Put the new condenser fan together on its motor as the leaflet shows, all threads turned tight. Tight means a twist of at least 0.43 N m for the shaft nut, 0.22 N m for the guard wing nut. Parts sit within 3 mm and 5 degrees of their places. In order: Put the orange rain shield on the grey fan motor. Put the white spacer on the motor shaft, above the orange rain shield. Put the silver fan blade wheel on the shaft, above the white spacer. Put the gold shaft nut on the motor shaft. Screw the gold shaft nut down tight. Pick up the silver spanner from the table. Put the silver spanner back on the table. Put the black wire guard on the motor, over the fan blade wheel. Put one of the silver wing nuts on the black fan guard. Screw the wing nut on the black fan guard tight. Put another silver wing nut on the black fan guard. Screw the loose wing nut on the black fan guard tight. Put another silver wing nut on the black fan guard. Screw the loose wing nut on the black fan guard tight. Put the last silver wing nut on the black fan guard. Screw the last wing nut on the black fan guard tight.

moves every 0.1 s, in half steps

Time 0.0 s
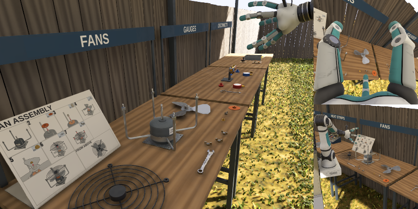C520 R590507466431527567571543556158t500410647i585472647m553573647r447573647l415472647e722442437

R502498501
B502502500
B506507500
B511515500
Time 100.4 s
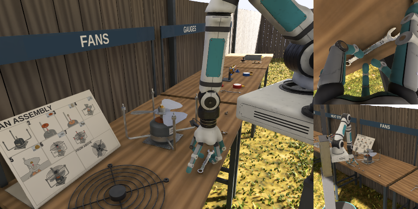C520 R540626427501600500588499453027t500479632i611464631m513518633r487517633l388464629e558462425

R497514518
hold
hold
hold
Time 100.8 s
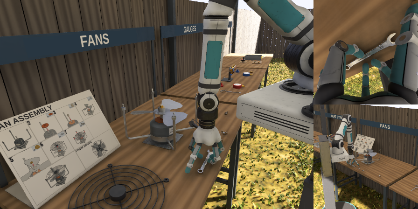C520 R539627429500600500588500453027t500479632i611464631m513518633r487517633l388464629e556464427

hold
R501504498
R501512498
R500516500
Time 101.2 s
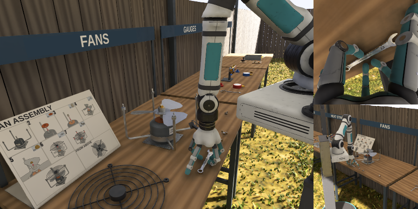C520 R539629428500600500588500453027t500479632i611464631m513518633r487517633l388464629e555465426

R502516501
R502512501
R502506501
R500502500499500502500
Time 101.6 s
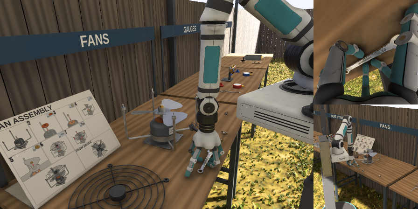C520 R539631428500600500588500453027t500479632i611464631m513517632r487517632l388464629e553467427

Rt500500501r500500501
Rm499499501
Rt500501501i502499498r501499501
Rt500504500m497496500r503496500
hold
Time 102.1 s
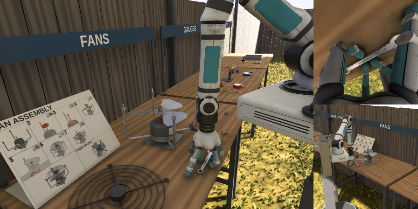C520 R539631428500600500588500453021t500482632i611464631m511515632r489515632l388464629e553467427

Rt500504500m497496500r503496500
Rt500504501m497497501r502497501
Rt500504501m498497501r502497501
Rt500504501m498497501r502497501
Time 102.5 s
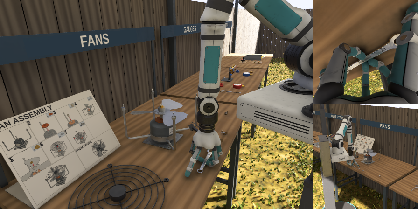C520 R539631428500600500588500453013t500486632i611464631m509512632r491512632l388464629e553467427

Rt500499500m500499500r499500500
Rt500501498i500500499m499498498r501499498l501500501
Rt500503497i497501502r501498497l504501504
Ri495502504r501498498l506502505
Rt500503499i495502504r501498499l506502505
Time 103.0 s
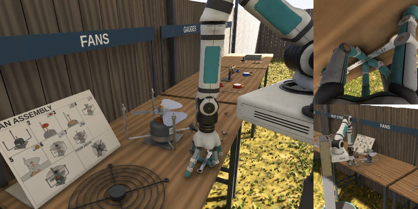C520 R539631428500600500588500453011t500486631i608465633m508512632r492511631l390464632e553467427

Ri495502504l506502505
Rl506502505
hold
R504500499i496501503m499497499l506502505
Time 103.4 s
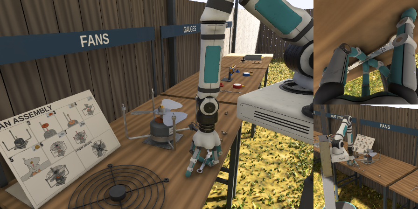C520 R539631429500600500588500453011t500487632i606466635m508512632r492511632l393465634e553467427

R506486495
R505466489l506502505
R507440483498502499500t500503498l505502504
R510418480l502501502
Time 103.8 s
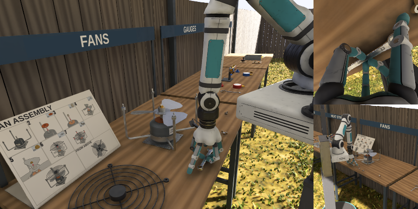C520 R539624427500600500588500453010t500487632i599468640m508511632r492511631l398467639e559461425

R507400481500504500500r501498500l500500499
R506390485500506500500
R504386493500506500500
R501386498500506500500
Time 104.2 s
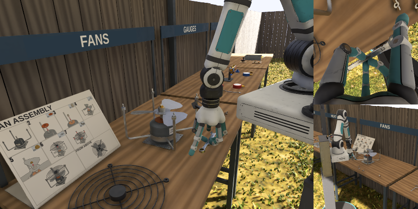C520 R540602424499600500586501450010t500487632i599468641m508511632r493511632l402469641e583446421

R492390498501508498500
R481394494499508498500
R455408489498508499500
R430424482500508500500
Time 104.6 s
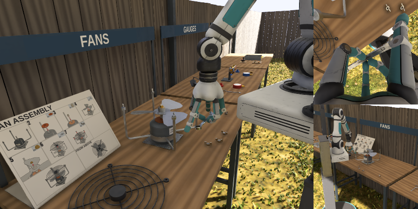C520 R535579422499600500583500445010t500487632i599468641m508511632r493510632l403469642e603441420

R411446476501510498500
R400462473501510498500
R395478474500510500500
R396488472499508502500
